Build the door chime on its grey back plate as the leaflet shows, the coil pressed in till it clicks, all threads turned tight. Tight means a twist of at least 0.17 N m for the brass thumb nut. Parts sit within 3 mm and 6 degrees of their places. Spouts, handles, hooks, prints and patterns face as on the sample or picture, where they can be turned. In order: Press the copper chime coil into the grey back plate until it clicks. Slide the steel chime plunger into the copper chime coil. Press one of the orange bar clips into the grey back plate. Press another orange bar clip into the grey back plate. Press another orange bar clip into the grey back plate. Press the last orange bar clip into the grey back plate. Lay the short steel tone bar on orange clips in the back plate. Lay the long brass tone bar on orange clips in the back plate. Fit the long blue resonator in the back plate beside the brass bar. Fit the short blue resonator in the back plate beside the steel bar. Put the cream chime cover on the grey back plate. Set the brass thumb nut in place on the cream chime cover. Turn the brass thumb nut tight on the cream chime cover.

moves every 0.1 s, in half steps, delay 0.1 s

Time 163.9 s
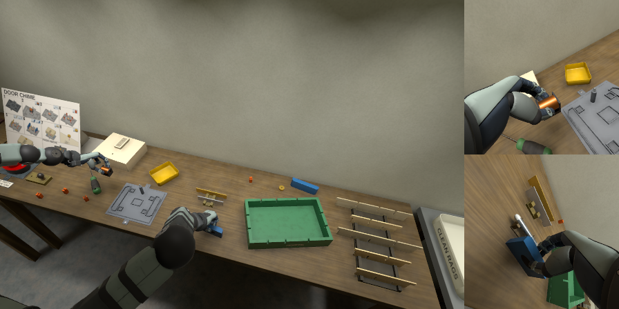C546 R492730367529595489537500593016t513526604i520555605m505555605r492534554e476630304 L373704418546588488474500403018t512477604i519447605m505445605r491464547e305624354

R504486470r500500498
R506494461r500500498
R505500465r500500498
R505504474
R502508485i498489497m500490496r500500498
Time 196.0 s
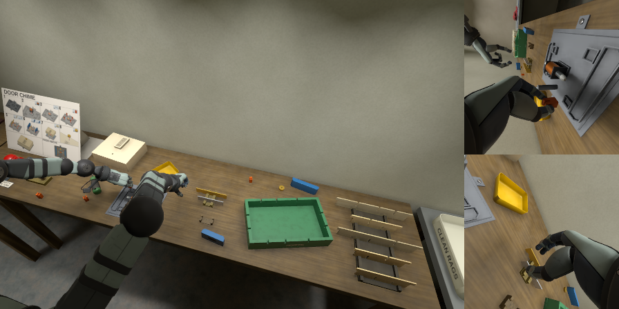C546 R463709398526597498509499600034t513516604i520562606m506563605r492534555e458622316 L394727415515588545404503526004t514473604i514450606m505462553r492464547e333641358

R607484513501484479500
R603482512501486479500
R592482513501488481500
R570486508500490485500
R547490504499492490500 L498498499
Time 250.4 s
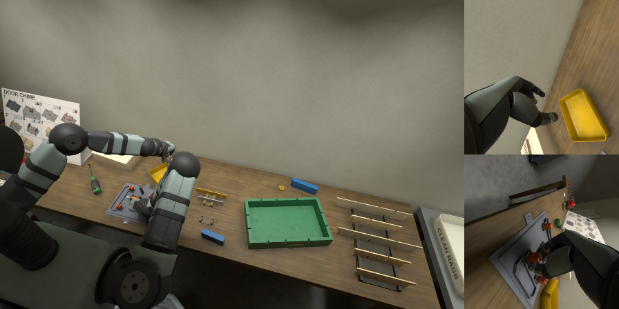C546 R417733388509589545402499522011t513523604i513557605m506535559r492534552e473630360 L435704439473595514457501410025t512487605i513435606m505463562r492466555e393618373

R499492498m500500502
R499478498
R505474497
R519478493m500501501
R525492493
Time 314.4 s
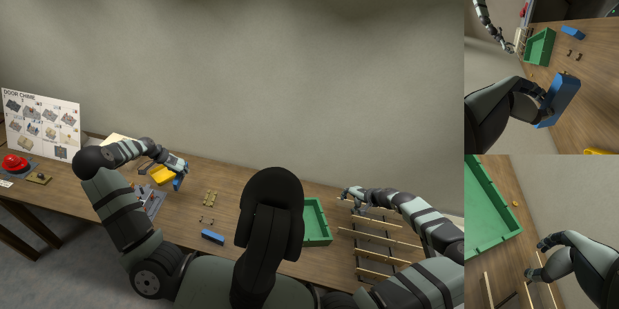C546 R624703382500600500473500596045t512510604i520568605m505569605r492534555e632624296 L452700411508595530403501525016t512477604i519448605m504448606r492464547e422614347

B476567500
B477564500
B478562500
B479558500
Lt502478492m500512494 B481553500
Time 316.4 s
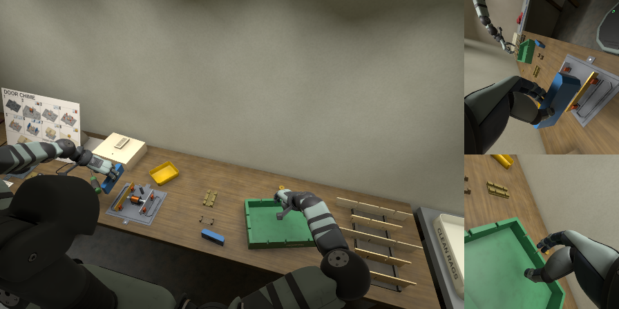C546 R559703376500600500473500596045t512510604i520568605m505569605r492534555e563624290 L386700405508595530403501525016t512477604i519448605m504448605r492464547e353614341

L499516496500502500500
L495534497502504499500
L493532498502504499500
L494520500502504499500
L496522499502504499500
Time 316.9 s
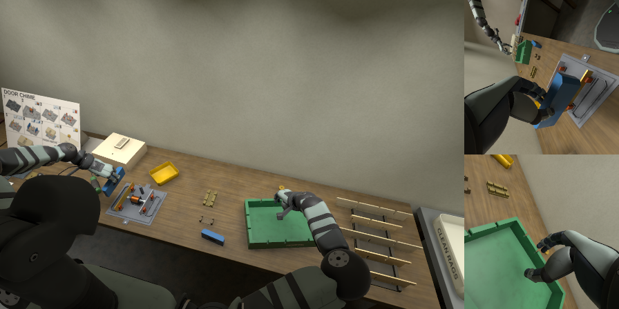C546 R559704376500600500473500596045t512510604i520568605m505569605r492534555e563624290 L385705405509595530404501528016t512477604i519448605m504448605r492464547e353617343

L497534497
L499542496
L499546498
L499546498
L499546496
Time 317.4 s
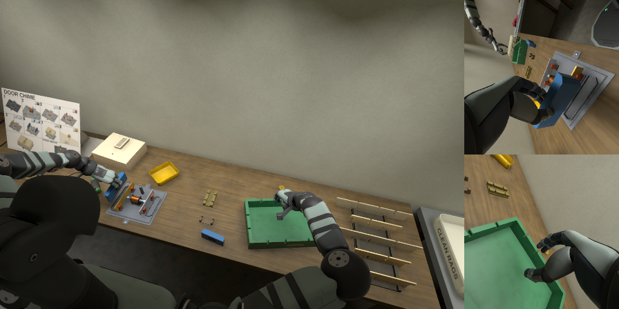C546 R559704376500600500473500596045t512510604i520568605m505569605r492534555e563624290 L385716405510595530404501529016t512477604i519448605m504448605r492464547e353623347

L501540496
L499532498
L499518498
hold
hold
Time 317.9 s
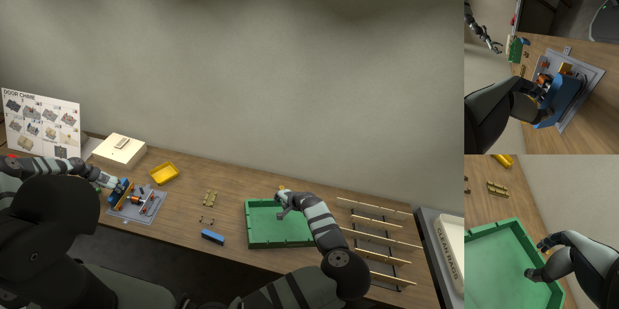C546 R559704376500600500473500596045t512510604i520568605m505569605r492534555e563624290 L385724405510595530404501529016t512477604i519448605m504448605r492464547e353629350

hold
Li499511496
hold
hold
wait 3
L502500491498498501500
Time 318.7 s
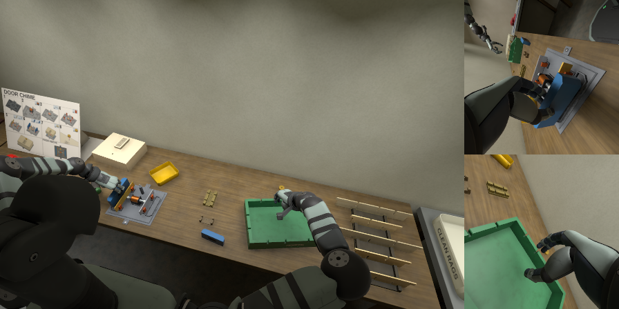C546 R559704376500600500473500596045t512510604i520568605m505569605r492534555e563624290 L385724405510595531404501529016t512477604i520448605m504448605r492464547e353629350

L503504487494496500500
hold
L501500496
hold
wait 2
L499500498494498502500
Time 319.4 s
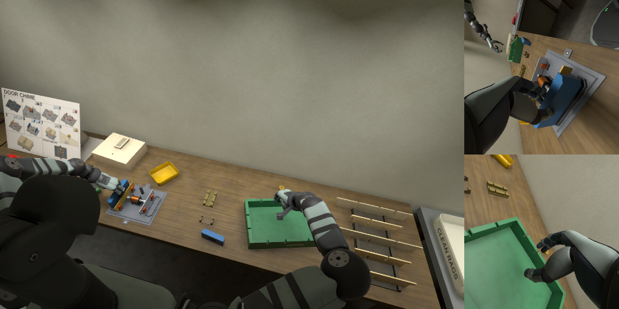C546 R559704376500600500473500596045t512510604i520568605m505569605r492534555e563624290 L385725403509596528404502527016t512477604i520448605m504448605r492464547e353629350

L502502499488498503500
L502508499
L500510500496500501500
L500508500
L500502500502500499500
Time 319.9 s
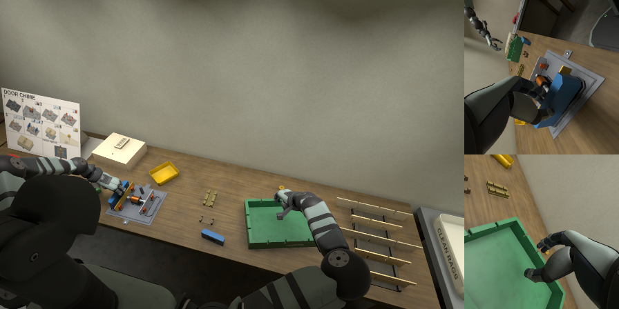C546 R559704376500600500473500596045t512510604i520568605m505569605r492534555e563624290 L386726404508597522403502526016t512477604i520448605m504448605r492464547e355631352

L499504498506500498500
L498506494510500497500
L498510492508500498500
L498508494506500498500
L499506496t503478493i498511496m501511495
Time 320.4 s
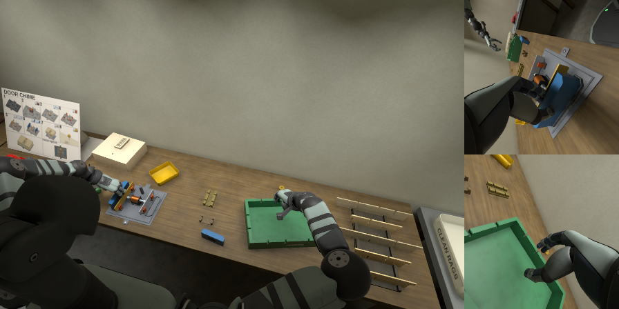C546 R559703376500600500473500596045t512510604i520568605m505569605r492534555e563624290 L386728403509596527404502526016t512477604i520448605m504449605r492464547e354632352

hold
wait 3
L499504496t501488497i499505498m499505498
L497502497t500500499i500501500m500501500
L498500499t500501500i500499500m500499500
Li500499500
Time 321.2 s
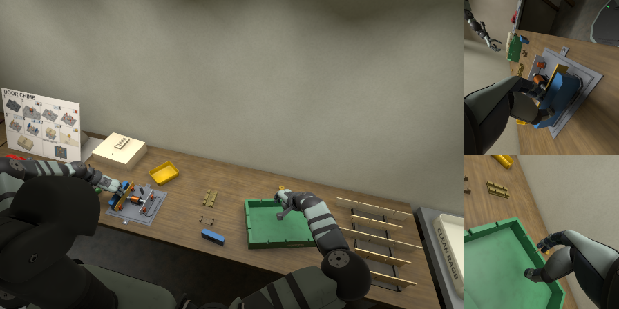C546 R559704376500600500473500596045t512510604i520568605m505569605r492534555e563624290 L386728403509595528404502526017t513478604i519448605m506448605r492464547e354632352

Lt500501500i500499500m500499500
Li500499500m500499500
Lt500504500i500496500m500496500
L499498496i500495500m500495500
L499488496t500502500i500495500m500497500
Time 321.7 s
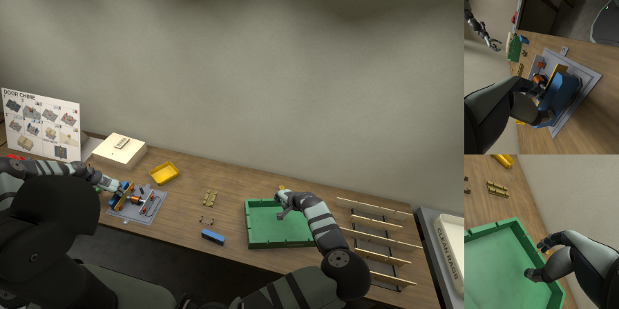C546 R559704376500600500473500596045t512510604i520568605m505569605r492534555e563624290 L385728404509596528404502526023t513481604i519446605m506445605r492464547e354632352

L501472498i500495500m500498500
L501452498t500502500i500493500m500494500r500501504
L505436497500498500500t500503500m500493500
L522428490496492499500r500501504e497450474
L544432480492484500500r500501505e501448473
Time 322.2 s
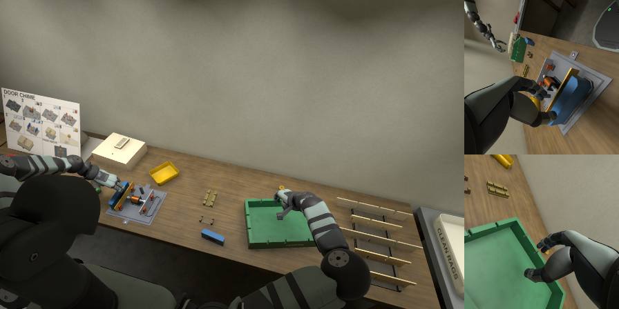C546 R559703376500600500473500596045t512510604i520568605m505569605r492534555e563624290 L386718403509596528403502525034t512484604i519437605m506437605r492465550e353626349

L567456472489474499500
L582484466487468499500m499500500
L587498463485466498500r500500502
L589498462483464498500
L589498462485464498500
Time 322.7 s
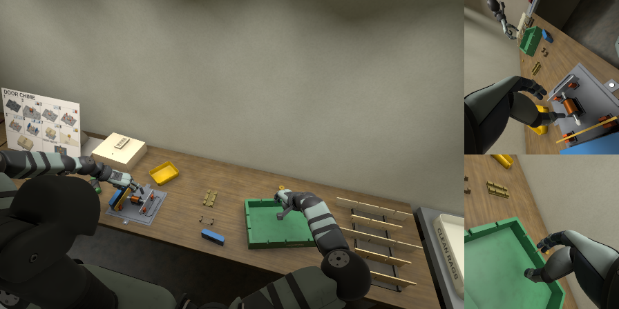C546 R559704376500600500473500596045t512510604i520568605m505569605r492534555e563624290 L405711395504598518400504499037t512485604i519436605m505436605r492466555e355615344

L589498462485466498500
L589498460484466496500
L589498462484466496500
L589498462484464496500
L587496463486464493500
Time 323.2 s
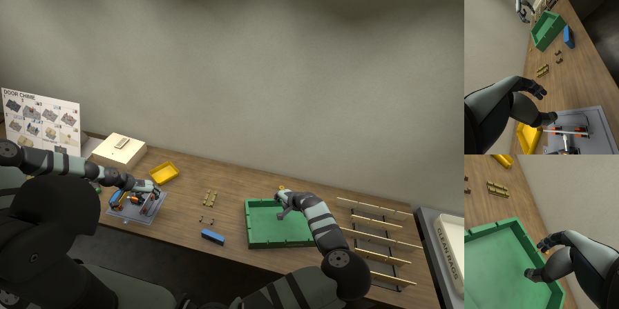C546 R559704376500600500473500596045t512510604i520568605m505569605r492534555e563624290 L429711385501600505406503466037t512485604i519436605m505436605r492466556e366611348

L587496461487466491500
L588496458487466491500
L588494458487464489500
L589492460487464489500e577496511
L586494459487466489500e583498507
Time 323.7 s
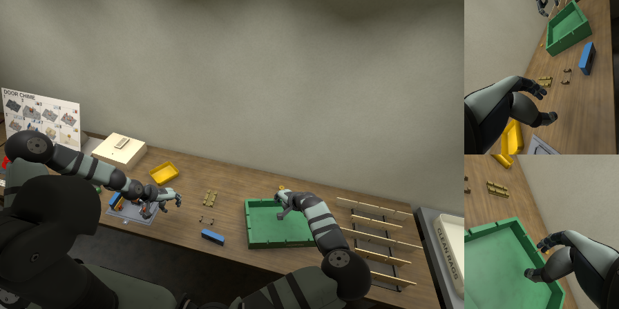C546 R559704376500600500473500596045t512510604i520568605m505569605r492534555e563624290 L453710375508600495422503438037t512485604i519436605m505436605r492466556e384608353

L584494459488466487500
L584494459488464487500
L584494459488464487500
L584498459487466489500
L579506461487468489500
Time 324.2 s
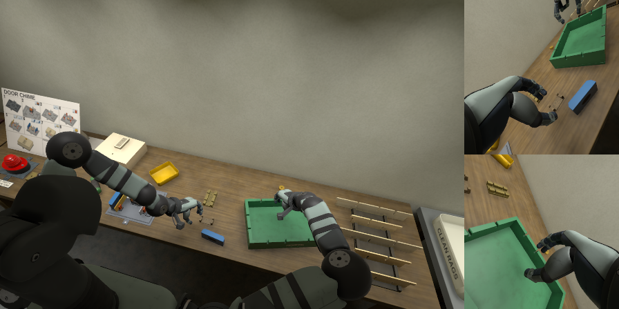C546 R559704376500600500473500596045t512510604i520568605m505569605r492534555e563624290 L476709365521597489446502416037t512485604i519436605m505436605r492466556e408607351

L560524470491474490500
L538540480494482493500
L518544489497490497500
L505540495
L497524497500498500500
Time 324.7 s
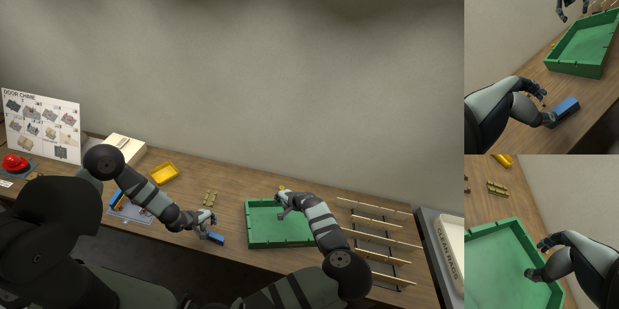C546 R559704376500600500473500596045t512510604i520568605m505569605r492534555e563624290 L489717360528595488461500408037t512485604i519436605m505436605r492466556e427614349

L498506499
hold
hold
hold
hold
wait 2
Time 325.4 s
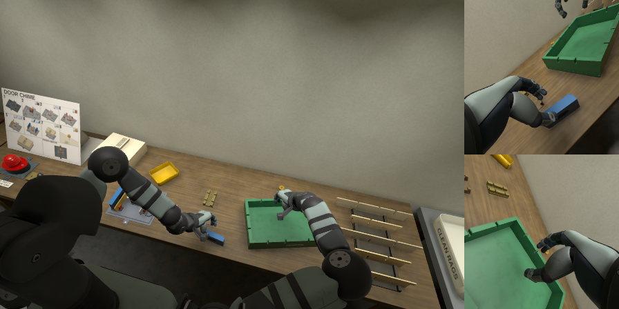C546 R559704376500600500473500596045t512510604i520568605m505569605r492534555e563624290 L489719360528595488462500408037t512485604i519436605m505436605r492466556e429616349

L496498499
hold
L496500499
hold
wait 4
L503516497t500499500m500501500
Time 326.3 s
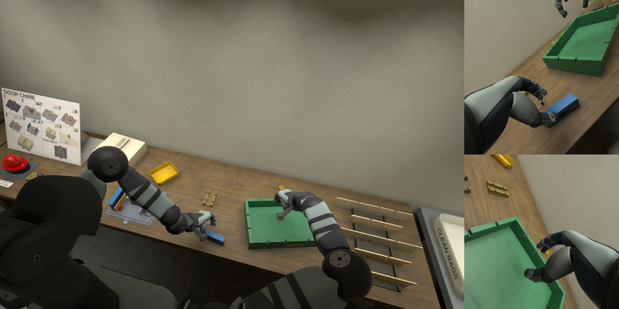C546 R559704376500600500473500596045t512510604i520568605m505569605r492534555e563624290 L488719360528595488462500408037t512485604i519436605m505436605r492466556e429616349

L507534496t501494499i500502500m500503499r500500499
L508540498t500499500i501500500m500501500r499500500e509546518
L504534501t500497500i500501500m500502500r500500499e496548526
L500530500t500491499i500504500m500505499r500500498e495540522
L498524499t500498500i500502500m500502500r501500500e504526509
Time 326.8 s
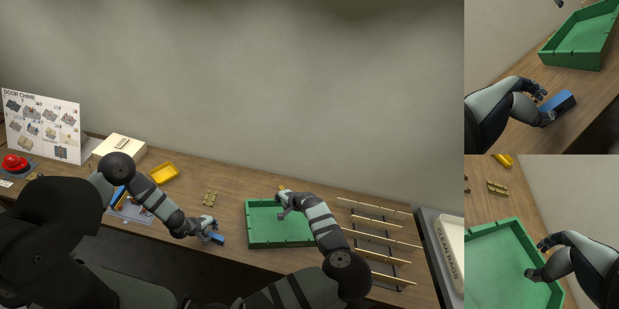C546 R559704376500600500473500596045t512510604i520568605m505569605r492534555e563624290 L490727360528595488462500408032t513482604i520437605m505438605r491466555e430624353

L497514497t500497500i500504500m500504500r500500501
Lt500498501i500504501m500503501
Li500504500m500504500
Li500504500m500505500
Lt500496500i500506500m500505500
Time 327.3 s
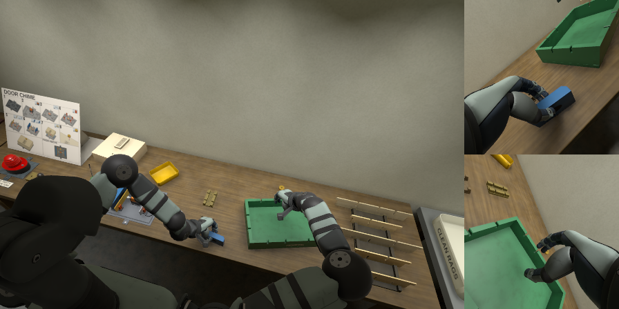C546 R559704376500600500473500596045t512510604i520568605m505569605r492534555e563624290 L490730360528595488462500408021t513477605i520443605m505444605r492466556e431628354

Lt500501500m501500500
Lt500498500i500501500m500501500
L498496499t501489497i499503498m500504498r500500499
L498482499t502480493i499507497m499509496r500500497
L498466499t502476490i499510496m500511495
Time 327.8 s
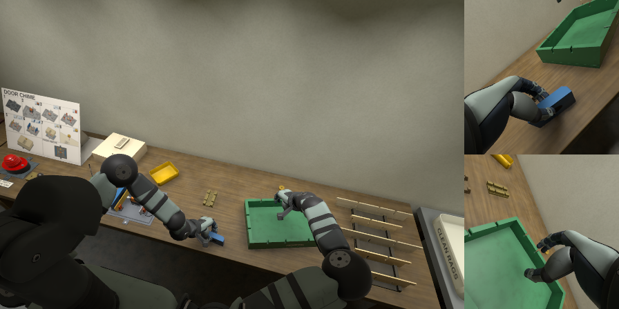C546 R559704376500600500473500596045t512510604i520568605m505569605r492534555e563624290 L490730360528595488462500408018t513476605i520445605m505446605r492466555e431627354

L498448499t502478492i499511497
L496432499500502500500r500500498
L489414505500508500500r500500498
L478410510500514500500r500500498
L458432521502524499500
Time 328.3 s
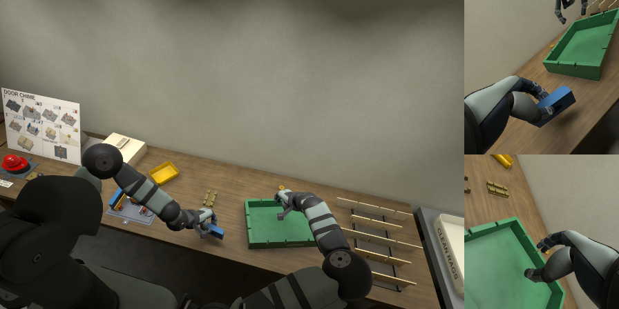C546 R559704376500600500473500596045t512510604i520568605m505569605r492534555e563624290 L489713361528595487458500409016t513474604i520446605m506446605r492466551e425615351

L442464530502534499500r500500498
L433486536500538500500
L433496538500538500500e394522528
L435500536502538499500r500499498
L436500533502538499500
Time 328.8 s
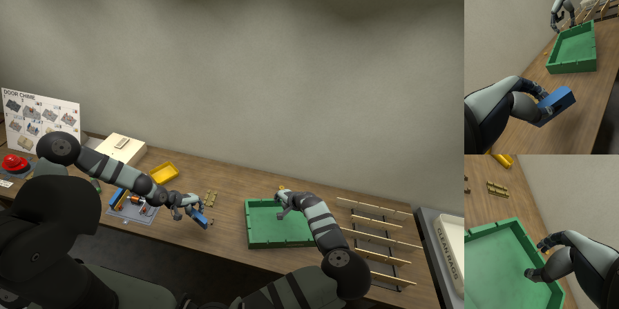C546 R559704376500600500473500596045t512510604i520568605m505569605r492534555e563624290 L474706368523595479433500426016t513474604i520446605m506446605r492466549e398611355

L436498533502540501500
L436500531502540501500
L434500534500538500500r500499499
L434500534500538500500
L436500531501540502500
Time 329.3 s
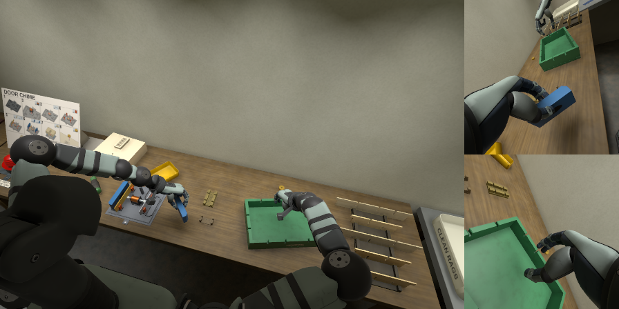C546 R559704376500600500473500596045t512510604i520568605m505569605r492534555e563624290 L458706377514595472411500454016t513474604i520446605m506446605r492465547e380616356

L438500531501540502500
L438500531500538500500
L436500531500538500500
L437500529501538502500
L437504529501540502500
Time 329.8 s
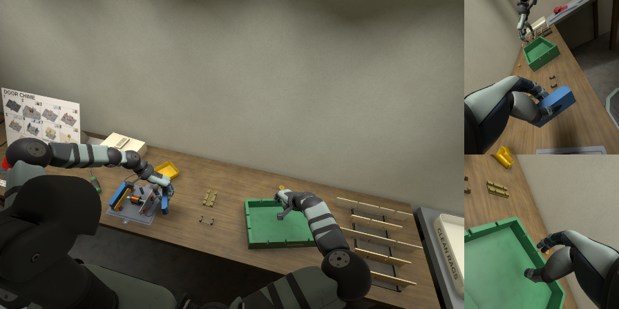C546 R559704376500600500473500596045t512510604i520568605m505569605r492534555e563624290 L441706386504595469401500488016t513474604i520446605m506446605r492464547e375619357

L441514528500538500500
L443526525500536500500
L454536520500528500500
L466542513500520500500
L479548507501514502500
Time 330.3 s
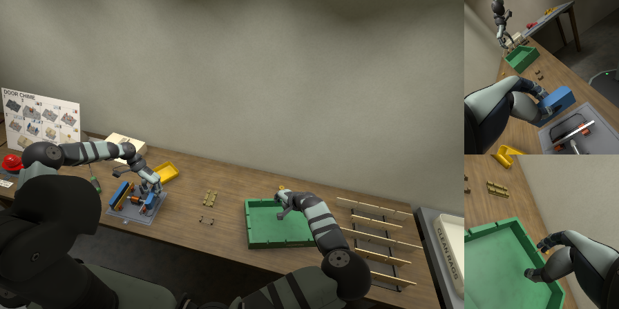C546 R559704376500600500473500596045t512510604i520568605m505569605r492534555e563624290 L426713393494595470402500521016t513474604i520446605m506446605r492464547e379628362

L486548504501508502500
L492546500
L496538499
L499522498502500499500
hold
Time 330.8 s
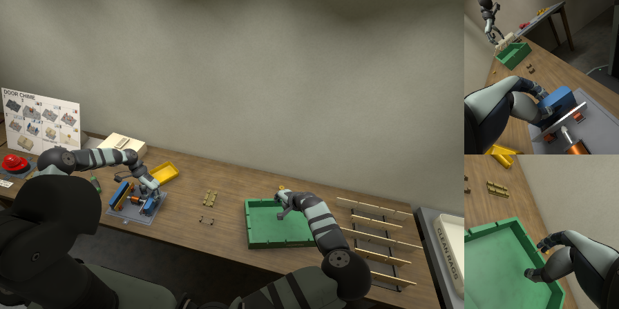C546 R559704376500600500473500596045t512510604i520568605m505569605r492534555e563624290 L424723394492595470403499524016t513474604i520446605m506446605r492464547e381635364

hold
L497498497
hold
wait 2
L499498498
hold
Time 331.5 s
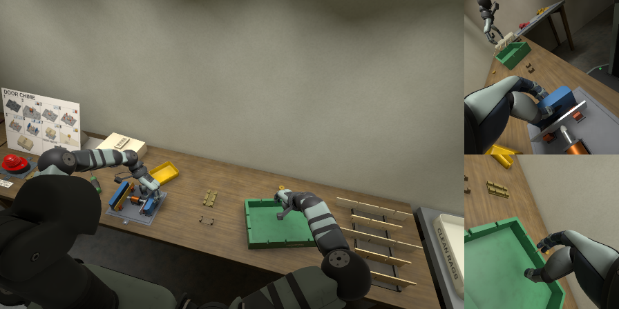C546 R559704376500600500473500596045t512510604i520568605m505569605r492534555e563624290 L424724394492595471403499524016t513474604i520446605m506446605r492464547e382636364

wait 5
L499502502492500500500
L498504507484500502500
L497508505484500502500
L499508502490500501500
L498508501494500500500
